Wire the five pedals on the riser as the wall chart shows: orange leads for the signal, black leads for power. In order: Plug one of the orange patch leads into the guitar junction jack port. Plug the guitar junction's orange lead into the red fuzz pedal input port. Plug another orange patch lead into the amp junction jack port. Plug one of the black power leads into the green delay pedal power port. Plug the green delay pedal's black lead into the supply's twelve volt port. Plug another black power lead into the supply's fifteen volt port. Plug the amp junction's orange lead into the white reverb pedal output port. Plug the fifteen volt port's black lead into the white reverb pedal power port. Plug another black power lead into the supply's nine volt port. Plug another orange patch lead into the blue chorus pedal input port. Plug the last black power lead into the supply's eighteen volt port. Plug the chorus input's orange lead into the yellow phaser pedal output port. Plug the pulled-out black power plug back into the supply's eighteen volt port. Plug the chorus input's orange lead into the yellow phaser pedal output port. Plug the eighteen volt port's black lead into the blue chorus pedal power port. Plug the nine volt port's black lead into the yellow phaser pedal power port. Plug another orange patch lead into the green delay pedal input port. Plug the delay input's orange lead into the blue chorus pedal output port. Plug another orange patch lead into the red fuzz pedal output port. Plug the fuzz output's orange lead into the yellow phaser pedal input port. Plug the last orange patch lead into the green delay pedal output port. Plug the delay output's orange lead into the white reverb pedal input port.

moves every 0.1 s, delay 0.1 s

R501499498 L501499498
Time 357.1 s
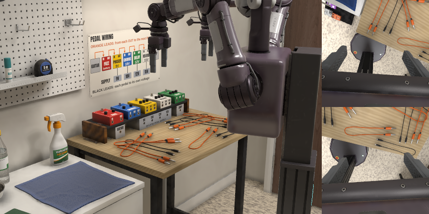C516 R550588757500600500534500594110e621523730 L496587687500600500534500594110e539514610

R501498498 L501498498
R501494499e498495501 L500494499e499496502
R501489499e498489501 L500489499e499490502
R501484498e498484502 L501485498e498485502
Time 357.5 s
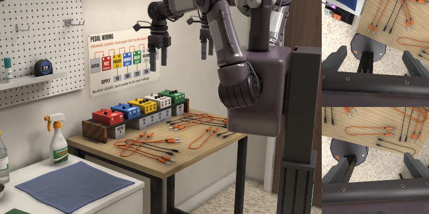C516 R550586757500600500534500594110e621520729 L496584687500600500534500594110e539512610

R501480498e498481501 L501481498e499482502
R501476499e497478499 L501476498e500480502
R501474499e496477498 L501474498e500480502
R501476498e497479500 L501477498e499481502
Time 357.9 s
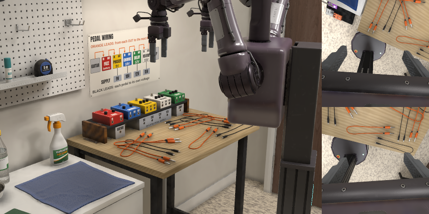C516 R550576757500600500534500594110e620511729 L496574686500600500534500594110e539503609

R500479498e498480501 L501480498e499481502
R500480498e498480501 L501480499e499481502
R501480498e498480501 L501479499e499481502
R501479498e498480501 L501479498e499481502
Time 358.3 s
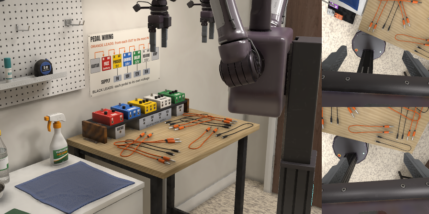C516 R550567757500600500534500594110e620502729 L496565687500600500534500594110e539494609

R501479499e498480501 L501480498e499481502
R501479499e498480501 L501480498e499481502
R500480498e498480502 L500480498e499481502
R500480498e498480501 L500480498e499481502
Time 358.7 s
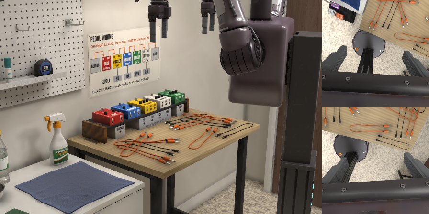C516 R550558757500600500534500594110e620493729 L496556686500600500534500594110e539485609

R501479498e498480501 L501479499e499481502
R501478498e498480501 L501479499e499481502
R501479498e498480501 L501480498e499481502
R501480498e498480501 L501480498e498481502
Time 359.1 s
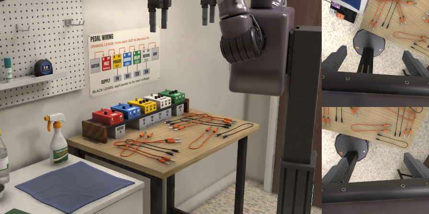C516 R550548757500600500534500594110e620484729 L496547687500600500534500594110e539476609

R501480499e498480501 L501479498e498481502
R501480499e498480501 L501480498e499481502
R501479498e498480501 L501480498e499481502
R501479498e498480501 L501480498e499481502
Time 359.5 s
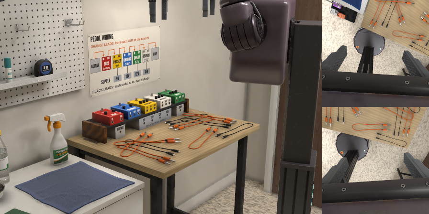C516 R550540757500600500534500594110e620475729 L496538686500600500534500594110e539467609

R501481498e498481502 L501481498e498482503
R501485498e499483504 L501485498e497482503
R501490498e499488504 L501490499e497487503
Le498495502
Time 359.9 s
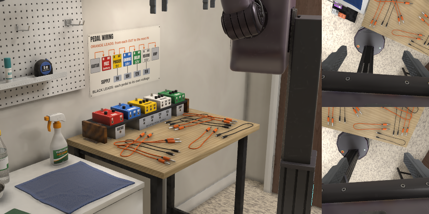C516 R550533757500600500534500594110e621467730 L496532687500600500534500594110e539459610

hold
hold
hold
R501498498
hold
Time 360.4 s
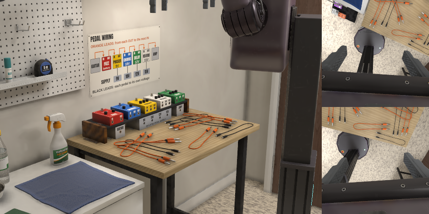C516 R550533757500600500534500594110e621467730 L496532687500600500534500594110e539459610

hold
L502501499501499499500
L503504501501497498500
L504506502502496497500
L505508503502495496500
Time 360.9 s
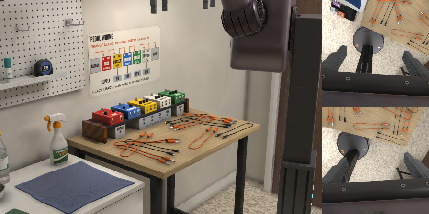C516 R550533757500600500534500594110e621467730 L497533687502600501532499595110e536459609

L507511504503493495500
L509512506503491494500
L510513507503490492500
L511515508504488491500
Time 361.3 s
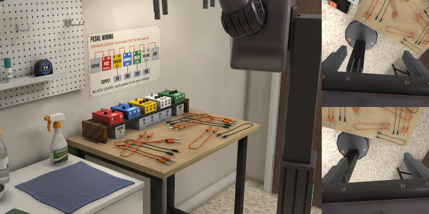C516 R550533757500600500534500594110e621467730 L500538690511599505520493598110e528462608

L512515508504487490500
L513515508503485489500
L513515509503483488500
L514513509503481486500
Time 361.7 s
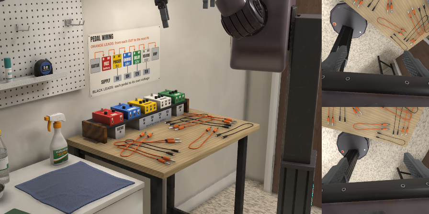C516 R550533757500600500534500594110e621467730 L505546695524596514496486599110e515469605

L513512509502480484500
L512511509501478483500
L510510508500476482500
L507509507498475481500e468536489
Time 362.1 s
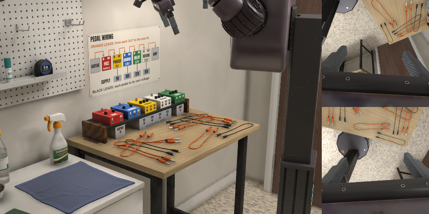C516 R550533757500600500534500594110e621467730 L510551700541587527461490591110e501481600

L505508505497474480500e470540487
L501508504496472479500e473542484
L496508502495471478500e476544483
L492508500494470476500e480546481
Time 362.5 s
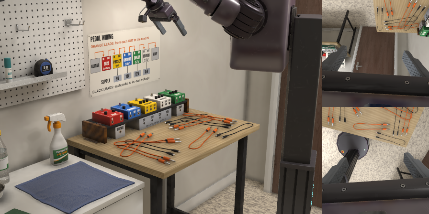C516 R550533757500600500534500594110e621467730 L511555703552574542427513567110e489499593

R501499498 L488510497492469475500e484548479
L484513494490469475500e488548478
L480516491489469474500e492549477
L477519487488468473500e496546474
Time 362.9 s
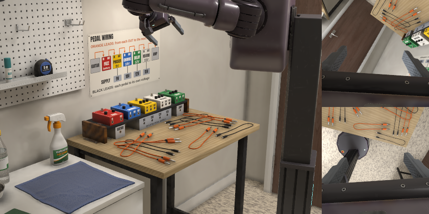C516 R550533757500600500534500594110e621467730 L504561702553561559417550523110e483521582

L475523483487468473500e502543473
L473527478486468473500e507545472
L472531473486468473500e510542471
L472535469485468473500e514536470
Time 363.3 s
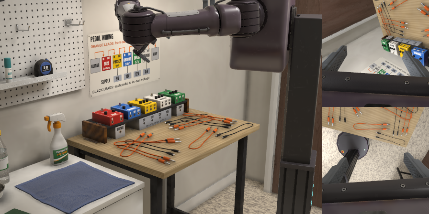C516 R550533757500600500534500594110e621467730 L492572694544553572447580473110e486540569

L474538465484469474500e517532471
L476540461484469475500e519529472
L479542457484469476500e521524471
L482543454484470477500e522519472
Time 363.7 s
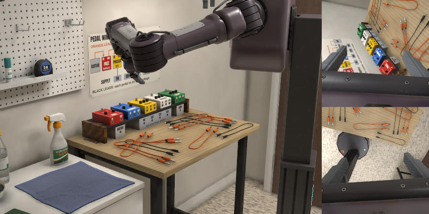C516 R550533757500600500534500594110e621467730 L480590678529557577502580440110e495553555

L485542451484471479500e522516474
L488540449484472480500e522512476
L492539448484473482500e522508477
L495536448485475484500e521505479
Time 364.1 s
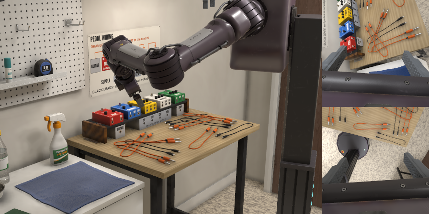C516 R550533756500600500534500594110e621467730 L474609656516568571554554436110e505558543

L498533449486476485500e520503480
L500529450486477487500e518500482
L502526452486479489500e516499485
L503522454487480490500e514497487
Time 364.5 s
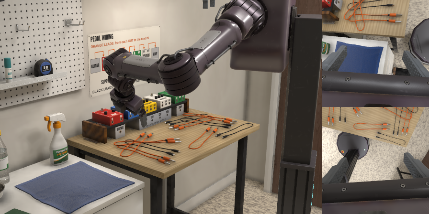C516 R550533756500600500534500594110e621467730 L472623633508580559584526453110e514558534

L504519458488482492500e512495488
L505516461489484493500e510495490
L505513465490486494500e509496492
L504510470491488496500e507496494
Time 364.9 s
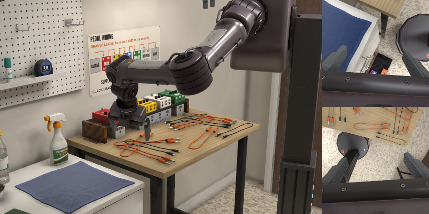C516 R550533756500600500534500594110e621467730 L474632615505589545596508475110e520555528

L504508475492490497500e505497495
L505506479494492497500e504497496
L504503484496494498500e504498497
L502502489497496499500
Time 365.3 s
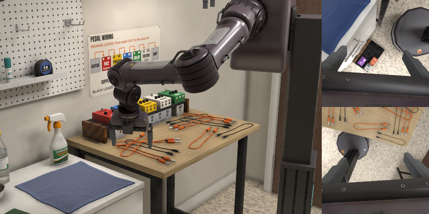C516 R550533756500600500534500594110e621467730 L475635604503593536599501489110e522553526

L502501494498498499500
hold
hold
L501500500
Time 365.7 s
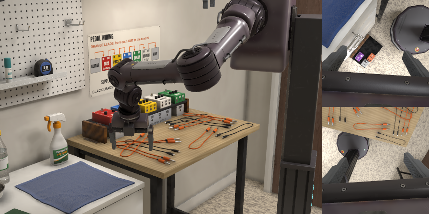C516 R550533756500600500534500594110e621467730 L475636602503594534600500492110e522553526

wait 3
L502499500
L503498500
hold
hold
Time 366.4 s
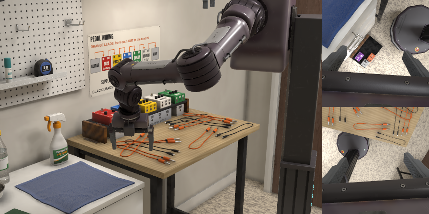C516 R550533756500600500534500594110e621467730 L476635602503594534600500492110e523553525

hold
R501500500
R501502502500498500500
R502506505500496501500
R502511508499493502500e502509512
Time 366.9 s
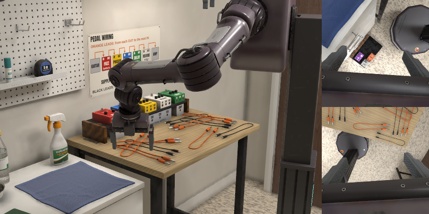C516 R550534757500600500531500595110e621468731 L476635602503594534600500492110e523553525

R501516511499489502500e502513517
R501521515499487502500e502516520
R500526516499484503500e503520523
R499531515499481503500e503524525
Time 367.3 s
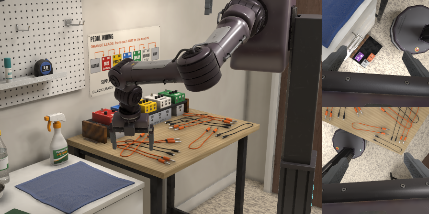C516 R549544763496600498512503599110e623475739 L476635602503594534600500492110e523553525

R498537514500479503500e502528526
R496542512500477504500e502533527
R494546509500476505500e501537527
R492550505500475505500e499541527
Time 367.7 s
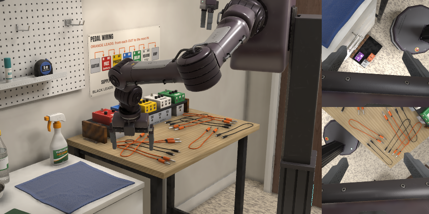C516 R547562769492600495476503597110e624490751 L476635602503594534600500492110e523553525

R489553500499476505500e496543525
R487555495498481506500e494547522
R485557491497486506500e492549519
R484557485497488505500e490547515
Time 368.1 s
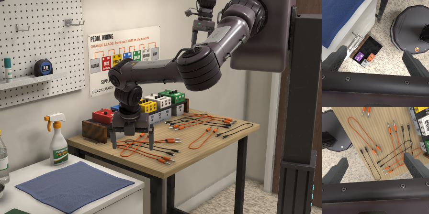C516 R541587768486598488448503585110e622510761 L476635602503594534600500492110e523553525

R483557479497488505500e488549512
R483554474497488505500
R484550470497489505500
R485546467498490504500e487546501
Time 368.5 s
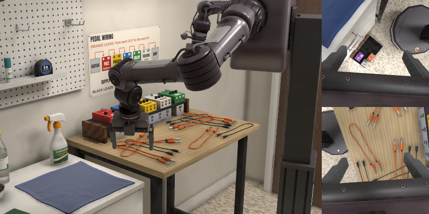C516 R533612757482596479433503574110e617531765 L476635602503594534600500492110e523553525

R486540466498490504500e485541499
R487534466498490503500e486536497
R489529468499492503500
R490524471499493503500
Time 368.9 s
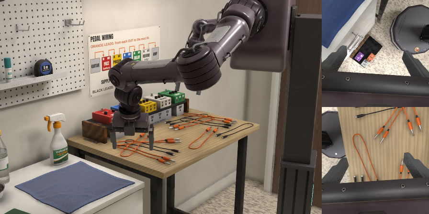C516 R526629742481595474423502563110e611547764 L476635602503594534600500492110e523553525

R494519476499494502500
R496513482500496502500
R497507488500498501500
R499503494500499501500
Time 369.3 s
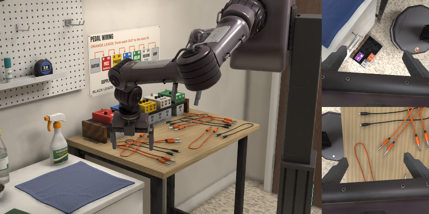C516 R523635734481594472418500558110e608554762 L476635602503594534600500492110e523553525

hold
R502499500
hold
hold
hold
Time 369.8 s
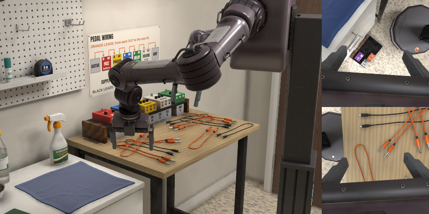C516 R523636734480594472418500558110e609554762 L476635602503594534600500492110e523553525

hold
R502499499
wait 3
B501498498
B505490492
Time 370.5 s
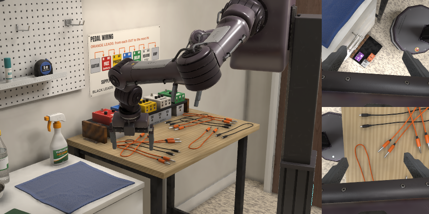C516 R524635733480594472418500558110e609554762 L476635602503594534600500491110e522553526

B510479483
B515468474
B519459467
B522451461
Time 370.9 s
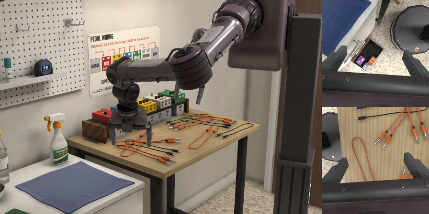C516 R529635748478594474422499562110e617554775 L473636620505594534599500485110e513553546

R502500502 B524446457
B524443455
B524444455
B523447457
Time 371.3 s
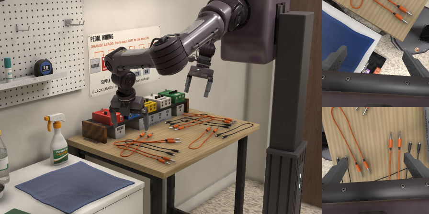C516 R544636784475594476431500573110e636553798 L471635664510594533596499472110e501552585

B521452461
B518459466
B514468474
B510479482
